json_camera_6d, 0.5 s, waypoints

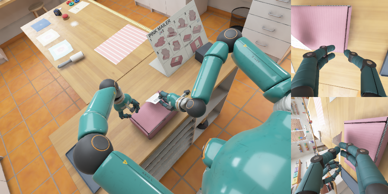R 78 7 819, -45 -14 88, 53 75 39, 0, tips 0 -5 145, 12 6 147, -12 7 146. L -67 78 840, 32 48 81, -69 71 -15, 22, tips 0 20 146, 12 -19 147, -12 -19 147. Base. Camera 1697, -18 -54 -82
{"right": {"position": [0.078, 0.007, 0.819], "rotation": [0.717, -0.644, 0.266, 0.530, 0.752, 0.393], "gripper": 0.000, "thumb": [0.000, -0.005, 0.145], "index": [0.012, 0.006, 0.147], "middle": [-0.012, 0.007, 0.146]}, "left": {"position": [-0.067, 0.078, 0.840], "rotation": [0.654, 0.509, -0.559, -0.685, 0.712, -0.153], "gripper": 0.022, "thumb": [0.000, 0.020, 0.146], "index": [0.012, -0.019, 0.147], "middle": [-0.012, -0.019, 0.147]}, "base": [0.000, 0.000, 0.000]}

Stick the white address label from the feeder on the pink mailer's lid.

{"right": {"position": [0.058, 0.025, 0.814], "rotation": [0.717, -0.644, 0.266, 0.533, 0.753, 0.386], "gripper": 0.000, "thumb": [0.000, 0.004, 0.141], "index": [0.012, -0.002, 0.143], "middle": [-0.012, 0.002, 0.144]}, "left": {"position": [-0.067, 0.078, 0.840], "rotation": [0.654, 0.510, -0.559, -0.685, 0.712, -0.152], "gripper": 0.022, "thumb": [0.000, 0.020, 0.146], "index": [0.012, -0.020, 0.147], "middle": [-0.012, -0.019, 0.147]}, "base": [0.000, 0.000, 0.000]}
